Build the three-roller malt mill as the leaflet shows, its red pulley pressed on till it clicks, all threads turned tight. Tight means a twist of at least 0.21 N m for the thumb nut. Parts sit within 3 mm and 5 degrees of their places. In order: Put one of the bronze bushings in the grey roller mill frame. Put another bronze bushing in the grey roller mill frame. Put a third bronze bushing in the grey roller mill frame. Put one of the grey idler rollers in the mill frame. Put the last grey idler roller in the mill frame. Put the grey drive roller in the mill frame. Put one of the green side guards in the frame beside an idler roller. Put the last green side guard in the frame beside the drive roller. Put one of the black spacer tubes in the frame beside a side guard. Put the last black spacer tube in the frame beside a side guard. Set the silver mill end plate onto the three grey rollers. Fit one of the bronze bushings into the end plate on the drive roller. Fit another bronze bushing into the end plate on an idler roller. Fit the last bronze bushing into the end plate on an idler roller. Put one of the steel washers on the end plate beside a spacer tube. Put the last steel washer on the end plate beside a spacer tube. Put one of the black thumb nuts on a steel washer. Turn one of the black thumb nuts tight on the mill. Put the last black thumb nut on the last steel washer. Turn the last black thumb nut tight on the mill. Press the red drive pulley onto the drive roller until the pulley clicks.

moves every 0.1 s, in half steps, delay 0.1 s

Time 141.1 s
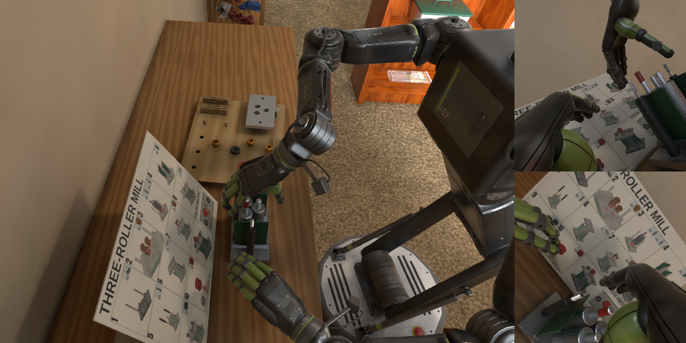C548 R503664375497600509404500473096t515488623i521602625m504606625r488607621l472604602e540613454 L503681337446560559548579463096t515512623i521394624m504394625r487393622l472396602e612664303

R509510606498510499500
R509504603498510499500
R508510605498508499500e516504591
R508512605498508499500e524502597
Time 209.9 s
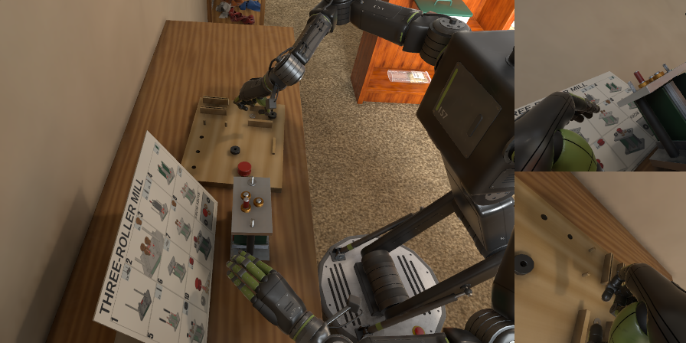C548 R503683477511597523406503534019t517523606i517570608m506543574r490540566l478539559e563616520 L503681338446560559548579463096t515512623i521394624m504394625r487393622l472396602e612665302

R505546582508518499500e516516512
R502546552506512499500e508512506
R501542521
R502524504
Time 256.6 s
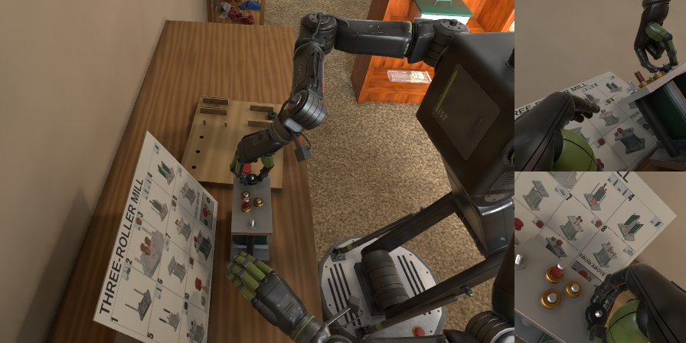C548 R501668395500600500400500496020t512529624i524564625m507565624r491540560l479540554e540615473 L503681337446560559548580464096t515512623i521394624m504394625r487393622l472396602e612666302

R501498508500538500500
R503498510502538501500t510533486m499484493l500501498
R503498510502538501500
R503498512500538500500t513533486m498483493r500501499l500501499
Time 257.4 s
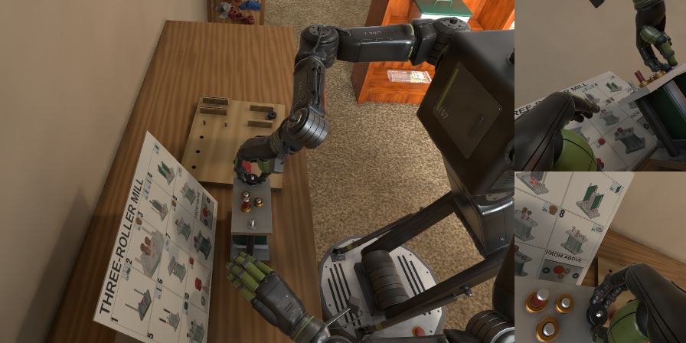C548 R501668394500600500412500548019t509530623i525563624m506566624r490542556l478542551e540616459 L502681337446560559549579464096t515512623i521394624m504394625r487393622l472396602e612665302

Rt515533485r500501499e502506484
hold
Rt514533485i495481493m500487494
Rm500490496
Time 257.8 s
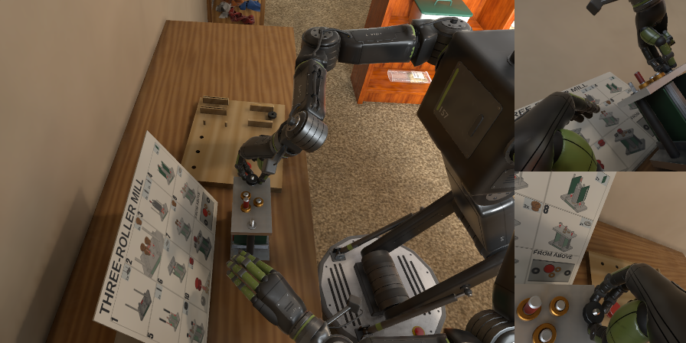C548 R502668396500600501417499556018t513530623i525566625m505560622r490543556l478542551e540616456 L503681338446560559548579463096t515512623i521394624m504394625r487393622l472396602e612665302

Rt506518494i498489497m500495498
Rt499500500i501500500m499500500
Rt499498500i501502500m500502500
Rt500497500i501504500m500504500
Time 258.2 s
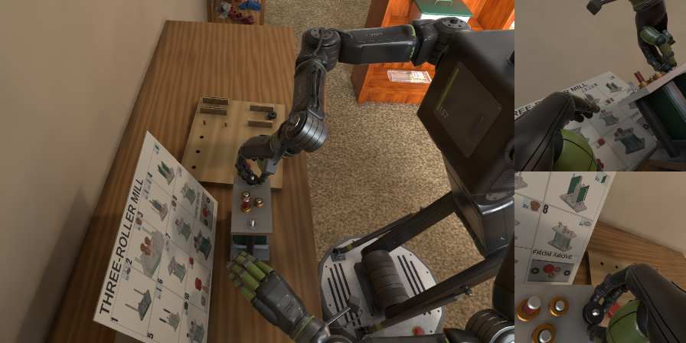C548 R502668396500600501418499557021t513528624i525566625m505561623r490543556l478542551e540616456 L503681337446560559548579463096t515512623i521394624m504394625r487393622l472396602e612665302

hold
Ri500501500m500501500
hold
R501498498
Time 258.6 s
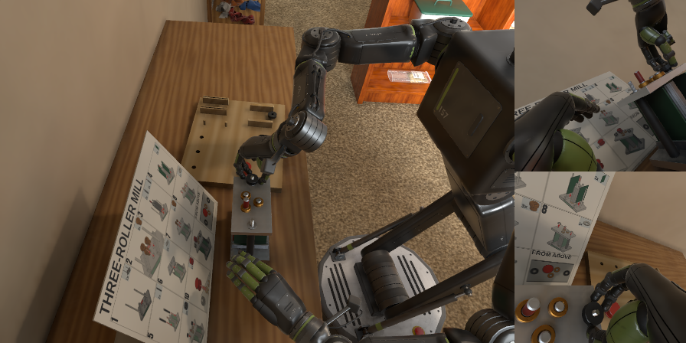C548 R502668396500600501418499557026t513526623i525569625m505564623r490543556l478542551e540616456 L503681337446560559548579463096t515512623i521394624m504394625r487393622l472396602e612665302

R498498499500476500500
R498498499498432499500
R500496503498402499500e498486587
R502496504499394502500
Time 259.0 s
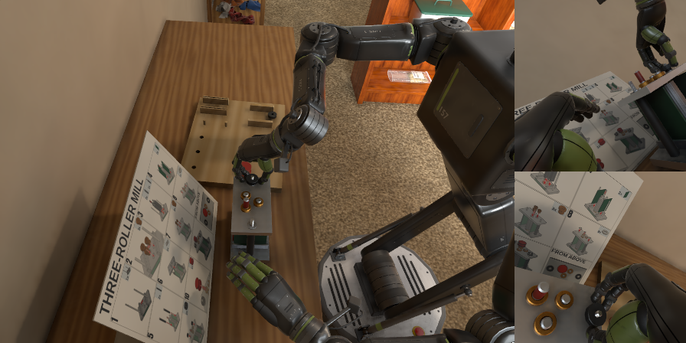C548 R501668395501600501404500527026t513525624i525569625m505564623r490543556l478542551e540616462 L503681337446560559548580464096t515512623i521394624m504394625r487393622l472396602e612665302

R502496504499418502500
R502494501499460502500
hold
hold
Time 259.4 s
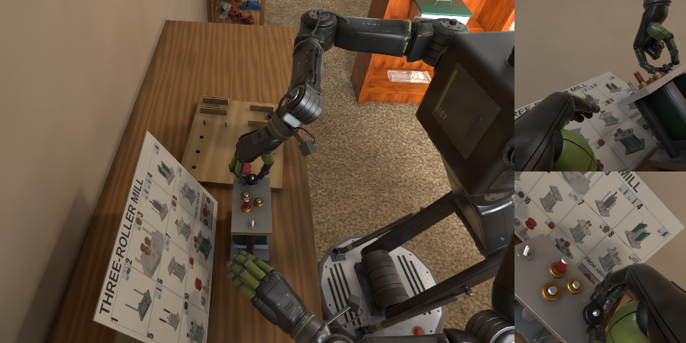C548 R501668395499600501402499479026t513525624i525569625m505564623r490543556l478542551e541615476 L503681338446560559548579463096t515512623i521394624m504394625r487393622l472396602e612666302

Rt502509501i499495500m501504502r500498510l501497508
hold
Rt502498501i499495500
Rt502507498i499496499m500498500
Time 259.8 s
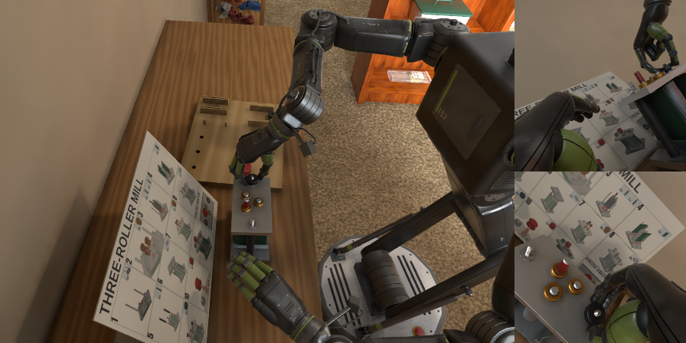C548 R501668395499600501402499479024t513528625i525567626m506568625r490540564l479539558e541615476 L503681337446560559548580463096t515512623i521394624m504394625r487393622l472396602e612666302

Rt503521493i498489497m500490497r500500498l500501499
Rt503529489i497487495m499488495r500500497l501500497
Rt503524492i498489497m500492497l501500497
Rt504526490i498487496m500491496r500500497l501500497
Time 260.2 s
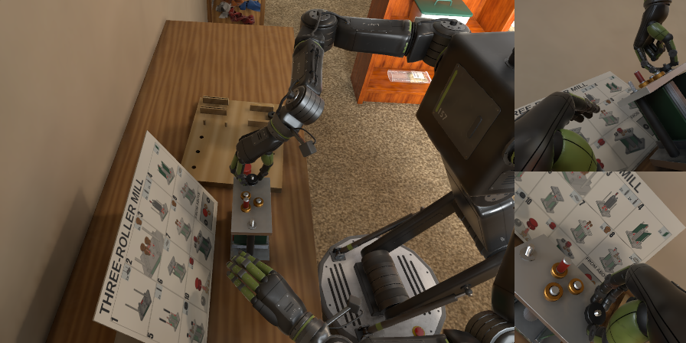C548 R501668395500600501402500479021t513529624i524566625m506565624r490541563l479539557e541615476 L503681337446560559548579463096t515512623i521394624m504394625r487393622l472396602e612666302

R500498503500508500500t505529488i498485495m500489495r500500497
R500498503500522500500t505531487i497484494m499488495l500500498
R500498503500534500500t505534485i497482494m499486494r500500497l500500498
R501498506500536500500t507535485i496482494l500500498e496496466
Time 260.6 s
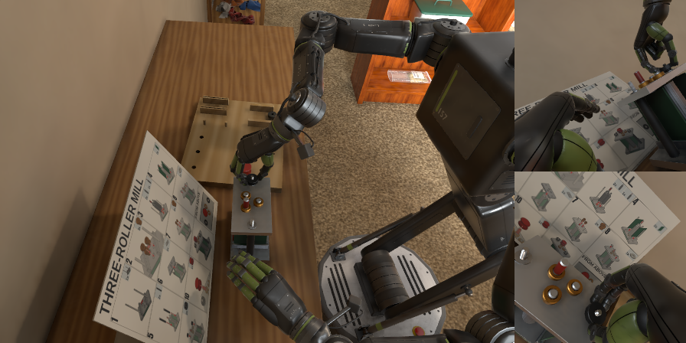C548 R502668395500600500401500490020t512530624i525565625m506565624r490540560l479539554e540615474 L503681337446560559548579463096t515512623i521394624m504394625r487393622l472396602e612666302

R502498507500536500500t508535484r500501497l500501498
R502498507500536500500t509532487i496484495m499487495
R501498506500536500500t510532486i497483494l500501499
R502498507500536500500t512533485i497481493m500487494r499501499l500501499
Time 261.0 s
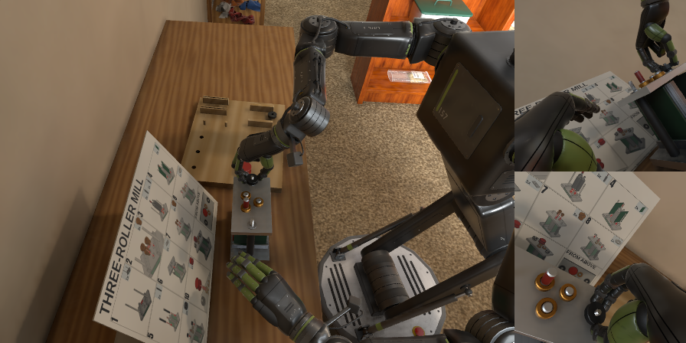C548 R502668395500600500401500517018t509531623i524565625m506563624r490541557l479540552e540615468 L503681337446560559548579464096t515512623i521394624m504394625r487393622l472396602e612665302

R502498507500538500500
R502496507500538500500t514533485r500501499l500501499
R504496505501538498500e501496463
R505496506501536498500
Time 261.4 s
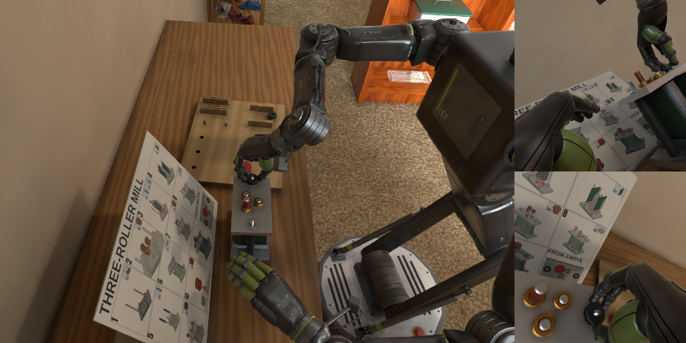C548 R502668396500600500410500543015t507533622i526565625m507561623r490542556l478541551e540616461 L503681337446560559548579463096t515512623i521394624m504394625r487393622l472396602e612665302

R503496502500528500500t515532485i495481492m499493497r500501500
hold
R500496500t515530486i495479492m499496499
hold
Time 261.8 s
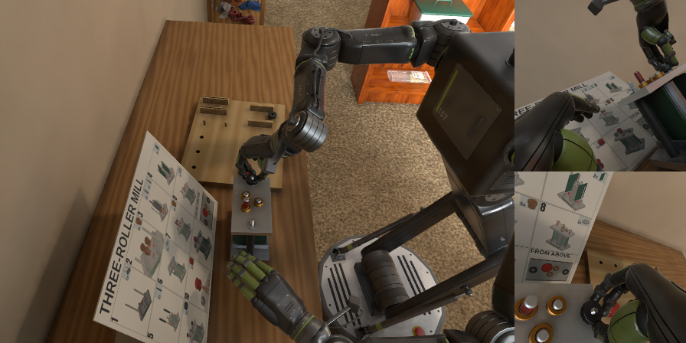C548 R502668396500600501418499557011t509535622i525566625m506556621r490543556l478542551e540616456 L503681337446560559548579463096t515512623i521394624m504394625r487393622l472396602e612666302

Rt515530486i496478492m500500501
Rt514528487i496479492
Rt507514495i498490497m500501500
Rt500499500i501500500m500500499
Rt500498500i500502500m500502500
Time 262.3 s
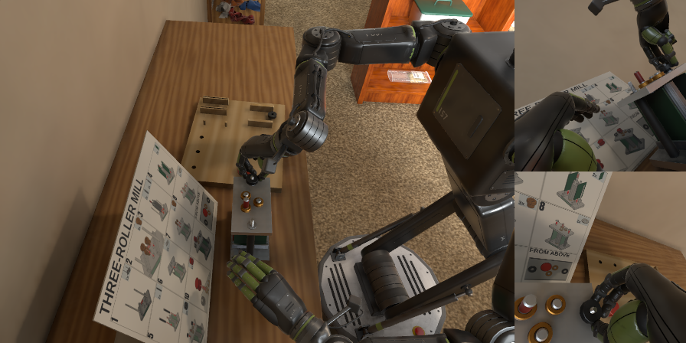C548 R503668397500600501418499558011t510535622i525566625m505555621r490543556l478542551e540616456 L503681337446560559548579463096t515512623i521394624m504394625r487393622l472396602e612666302

Rt501497500i500504500m500504500
Rt503494500i499506500m500509502r500499502l500499502
Rt506492501i499504500m501513503r500497504l500499503
Rt508492502i499499500m501512504r500498506l501497504
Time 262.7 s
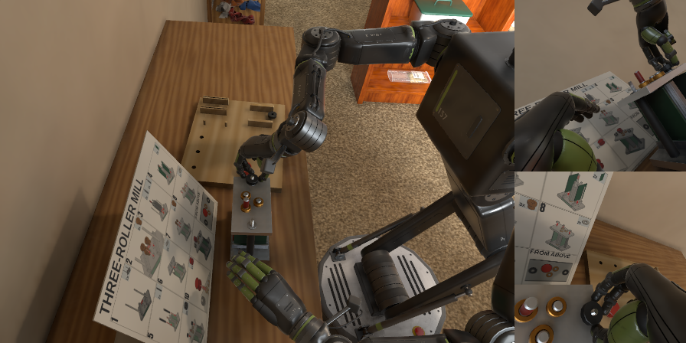C548 R502668396500600501418499558023t509528623i524571625m505561622r490542557l478541552e540616456 L503681337446560559548579463096t515512623i521394624m504394625r487393622l472396602e612666302

Rt506495502m501506503l501499505
R501496498t502499501r500500503
R498496496t500502500r500500502l500500503
R498498496500472500500t499502500r500500502
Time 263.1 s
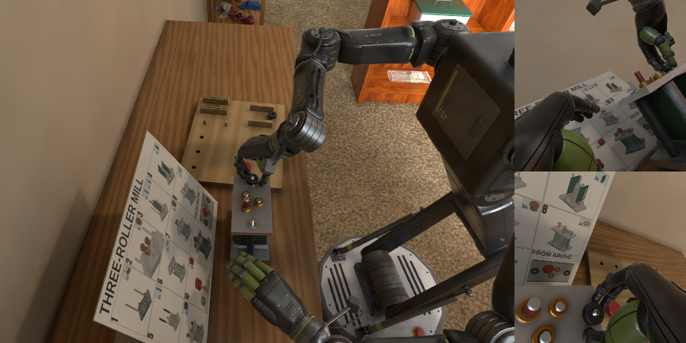C548 R502668395500600501418500557032t516522624i524569625m506570625r490541563l479539557e540616456 L503681337446560559548579463096t515512623i521394624m504394625r487393622l472396602e612666302

R500498497500428500500r500500502l500500502
R500498503500400500500r500500502e500490594
R502498507498394499500
R502498504497422500500
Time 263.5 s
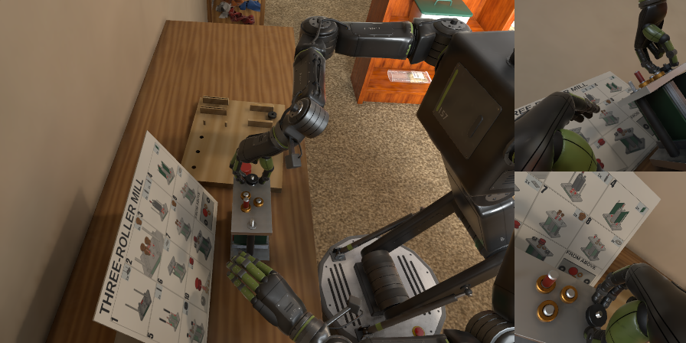C548 R501668395500600501400500505030t515524624i524569625m506569625r490540565l478539559e540615467 L503681337446560559548579463096t515512623i521394624m504394625r487393622l472396602e612665302

R503500502499464502500
hold
Rt500502500m500499500
Rt500505500i500490500m500495500
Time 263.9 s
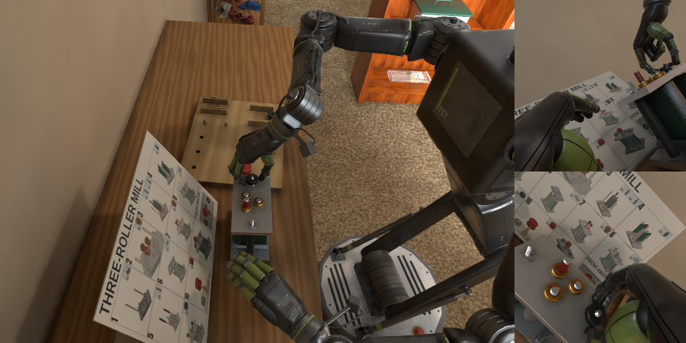C548 R501668395500600501402500479030t515524624i524569625m506569625r490540566l478539559e541615476 L503681337446560559549579464096t515512623i521394624m504394625r487393622l472396602e612665302

Rt500505500
Rt500502500i500495500m500495500
Rm500499499
R503498502t501517495i498491497m499493497r500500499l500500499
Rt503531488i497484494m499487494r500500497l501500497
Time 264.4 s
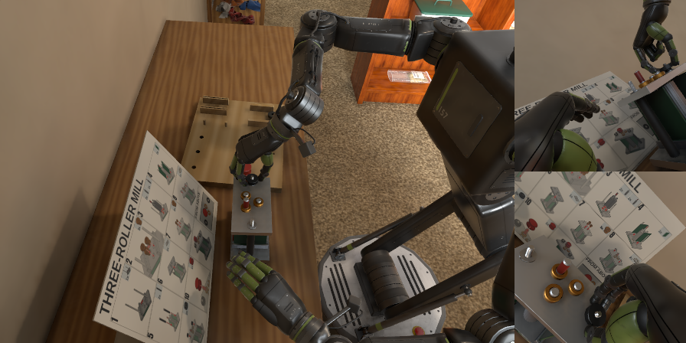C548 R501668395500600501402500480024t515526625i524565626m506565625r490540566l478539559e541615476 L503681337446560559548579463096t515512623i521394624m504394625r487393622l472396602e612665302

Rt504538483i497479492m499483492
Rt503529489i497483494m500487494r500500497
Rt503526491i497485495m500488495r500500497l501500498
Rl500500498
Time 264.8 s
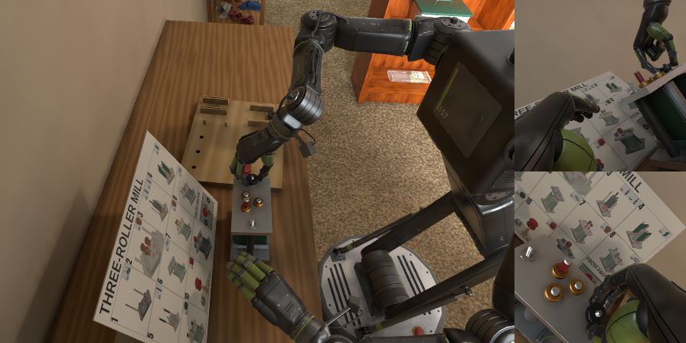C548 R501668395500600501402500479020t515529624i525564626m506565625r490540562l479539556e541615476 L503681337446560559548579463096t515512623i521394624m504394625r487393622l472396602e612665302

R500498503500510500500r500500497l500500498
R502498504500524500500l500500498e496492479
R501498506500532500500t504528489i497484494r500501497l500501498
R501498506500536500500t506531487i497482494m499486494l500501498
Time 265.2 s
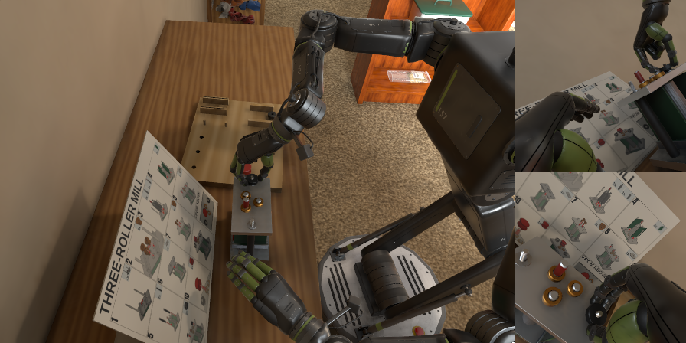C548 R501668394500600500400500491021t513528624i524564626m506565625r491540559l479540554e540614474 L503682337446560559548579463096t515512623i521394624m504394625r487393622l472396602e612666302

R502498507500538500500t508535485i497481493m499483493l500501498
R503498510500538500500t510536484i496480492m499482492r499501499
R503498510500538500500t512536484r499501499l500501499
R504498508500538500500
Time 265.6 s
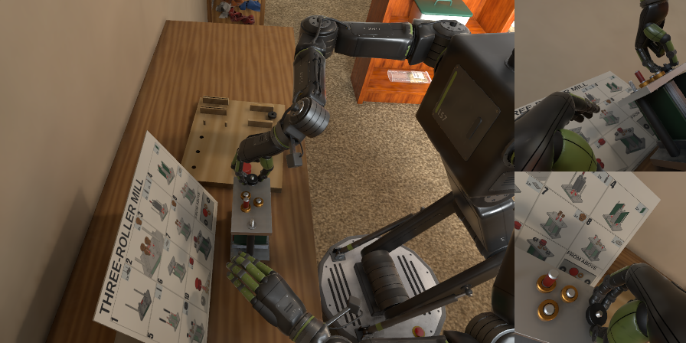C548 R501668395500600500402500518019t509529624i525563625m506564625r490542557l479541552e540614468 L502681337446560559548579463096t515512623i521394624m504394625r487393622l472396602e612666302

R505498506500538500500
R505498506501538498500t515535484i496479492r500501499
R505498506501538498500
R507498508500538500500t518535484
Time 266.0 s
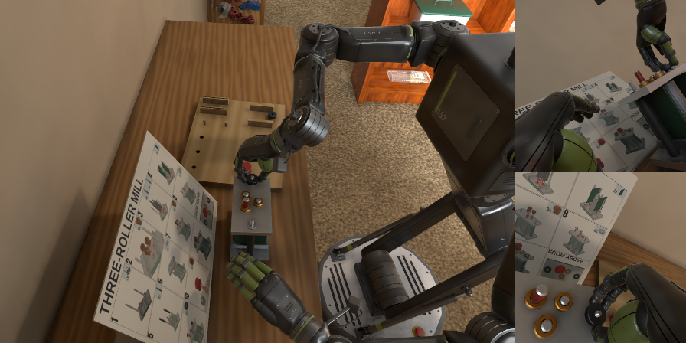C548 R501668395500600500410499544018t507531623i526563625m506564625r490542556l478542551e540616461 L502681337446560559549579464096t515512623i521394624m504394625r487393622l472396602e612666302

R505498506500528500500e502498471
Rt519533485i492478491m499487494
Rt518532486i493477490m499492497
R501496498t517531486m500497499
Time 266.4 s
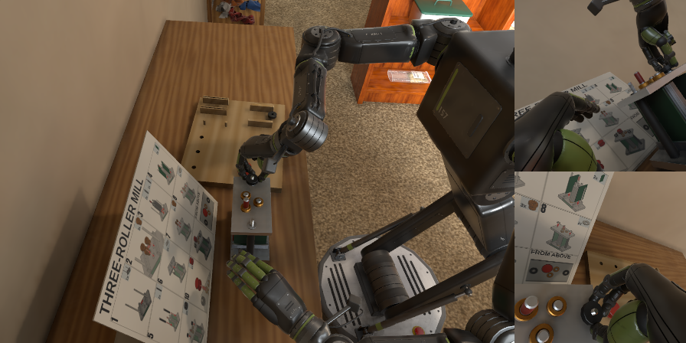C548 R502668396499600501418499557013t510532623i525565626m505556622r490543556l478542551e540616456 L503681338446560559548579463096t515512623i521394624m504394625r487393622l472396602e612665302

Rm501501501
Rt514528489i497477491m501503502
Rt507514496i498489497m500501501
Rt499500500i499500500m499499499
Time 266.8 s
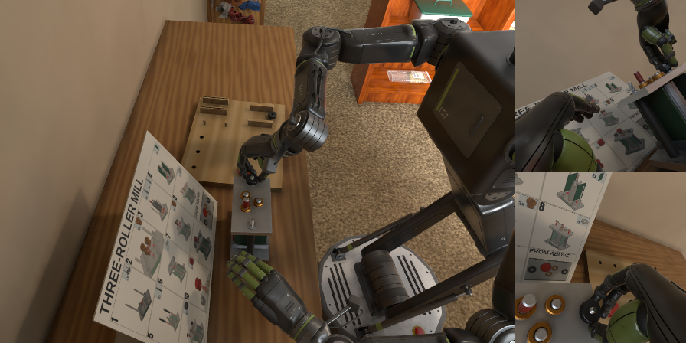C548 R503668397500600501418499557013t513532623i525565626m506555622r490543556l478542551e540616456 L503681338446560559548579463096t515512623i521394624m504394625r487393622l472396602e612665302

Rt500498500i499502500m499500499
Rt501497499i500504499m500503499
Rt503495500i500505499m500510501r500499502l500499501
Rt505494500m501514503r500499504l500499503
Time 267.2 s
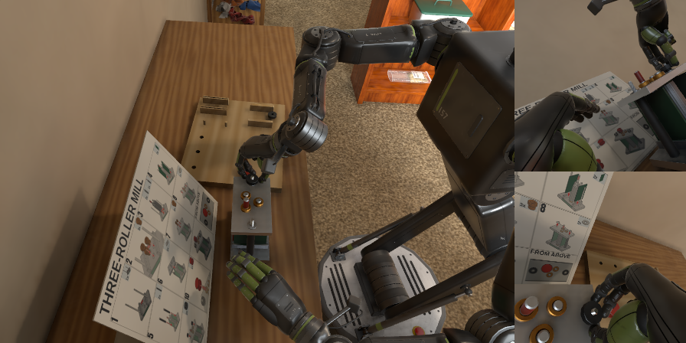C548 R502668396500600501418499557019t511528623i524569626m505556621r490543556l478542551e540616456 L503681337446560559548579463096t515512623i521394624m504394625r487393622l472396602e612665302

Rt504496501i500501500m501515504r500497505l500499503
Rt502499501i500498500m501508503r500499506l501499505
R501498498m501502501r500500504
R500498497m500498500r500500504l500500503
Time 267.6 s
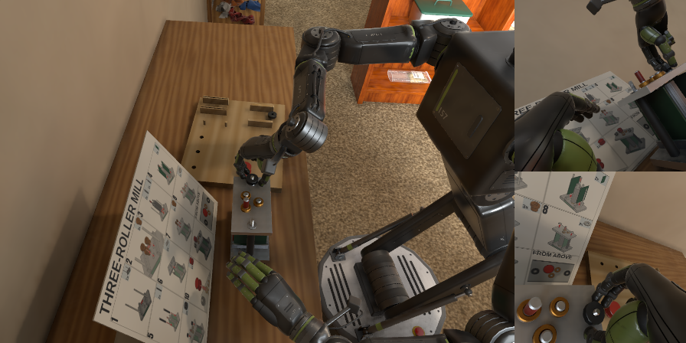C548 R502668395500600501418499557032t515524624i524570625m506571625r490540562l478540556e540616456 L503681337446560559548579463096t515512623i521394624m504394625r487393622l472396602e612665302

R500498497500472500500m500498500r500500502l500500502
R500498500500428500500r500500502l500500502
R501496506500402500500
R502496507498394499500r500500501e505492592
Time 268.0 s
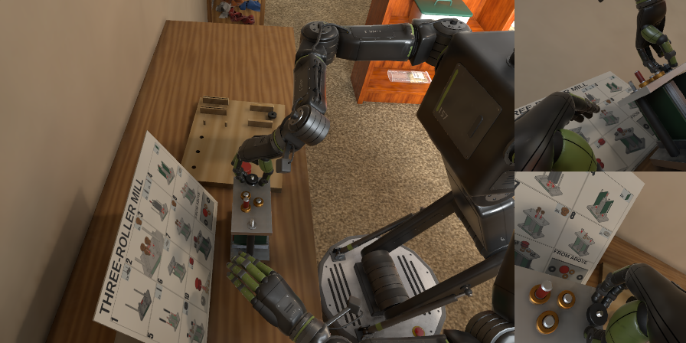C548 R501668394500600501403500525030t515524624i524569625m506569625r490540565l478540559e540615462 L503681337446560559548580464096t515512623i521394624m504394625r487393622l472396602e612665302

R502496504498420499500l501499501
R502498501499464502500
hold
Rt500501500i500499500m500499500
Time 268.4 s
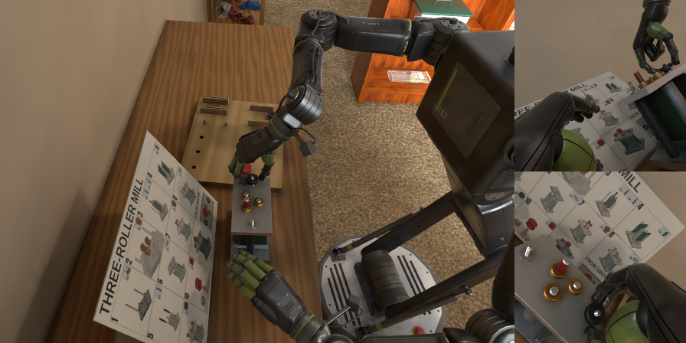C548 R501668395500600501402500479030t515524624i524569625m506569625r490540566l479539560e541614476 L503681338446560559548579463096t515512623i521394624m504394625r487393622l472396602e612666302

Rt500508500i500492500m500493500
Rt501510498i499495499m500496499r500500499l500500499
Rt499500500i500496500m500495500r500499500l500501500
Rt501511497i499495498m500495498r500500499l500500499
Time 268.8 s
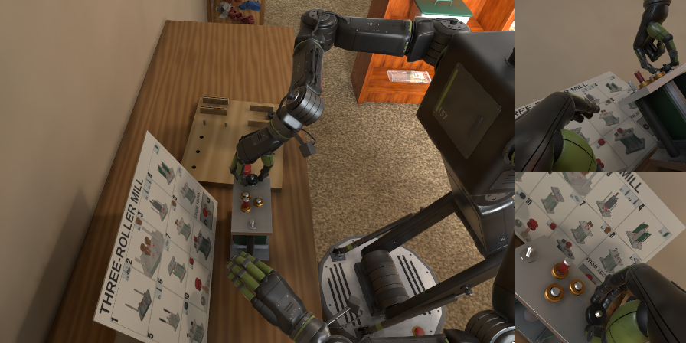C548 R502668395500600500402500479024t515527624i524566625m506566625r490540566l479539559e541614476 L503681337446560559548579463096t515512623i521394624m504394625r487393622l472396602e612665302

Rt502525491i498487496m499488495r500500497l500500498
Rt504538484i497482494m499483492
Ri497482494r500500497l501500497
R502496504m500483492r500500497
R502496504500510500500l501501498
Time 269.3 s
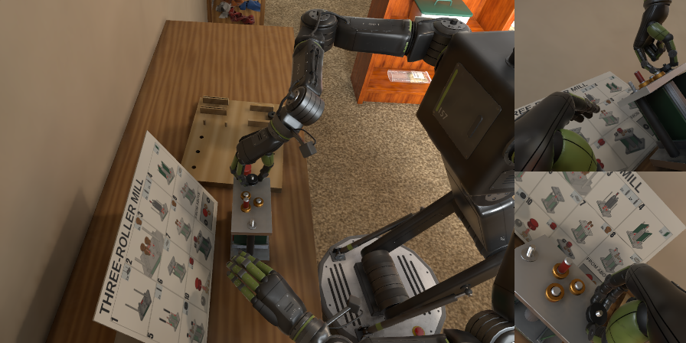C548 R502668395500600500402500479020t515529624i524565625m506565625r490540563l479539557e541614476 L503681337446560559548579463096t515512623i521394624m504394625r487393622l472396602e612666302

R502496504500524500500i497481493r500500497l500500498
R502498504500532500500
R501498506500536500500t506535484i497482493r500501497l500500498
R502496507500538500500
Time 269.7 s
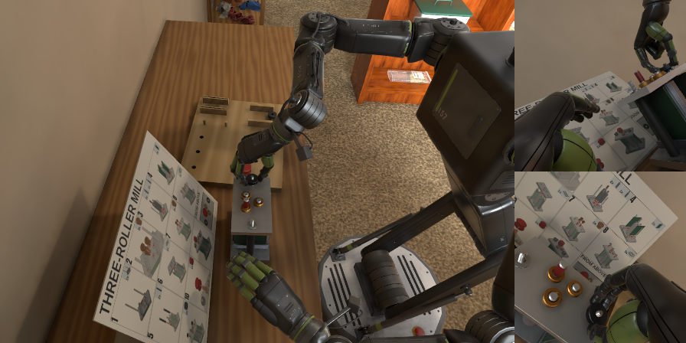C548 R502668394500600500400500494020t512529624i525564625m507566625r490540560l479539554e540615473 L503681337446560559548579463096t515512623i521394624m504394625r487393622l472396602e612665302

R503496510500538500500t510535484m498481492r500501498l500501498e497496468
R503498510500538500500e499496466
R504498511503538500500t514535485m498479491r499501499e500500464 Le496498502
R504496511501538498500e500504464
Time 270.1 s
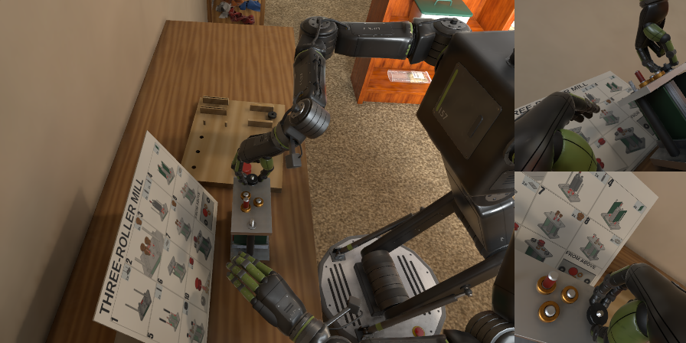C548 R502668394500600500402500521019t508530623i525564625m507566625r491541557l479540552e540615466 L503681337446560559549579464096t515512623i521394624m504394625r487393622l472396602e612665302

R505496506500538500500t515534484i495481493m499483492r499501499l500501499e500502464
R506498505500538500500e501502463
R506496505501538498500t517534484r500501499l500501499
R503496502500528500500i496478492m499487494r500501499
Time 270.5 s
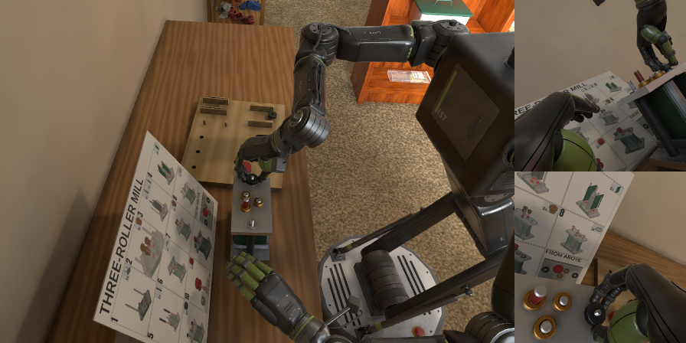C548 R502668396500600500412499547017t509532623i525566625m507562624r490542556l478541551e540615459 L503682337446560559549579463096t515512623i521394624m504394625r487393622l472396602e612666302

Ri496477491m499491496
Rm500495498r500501500
Rt515533484i495476490m500499500
Rt514531486i496477491m500501501
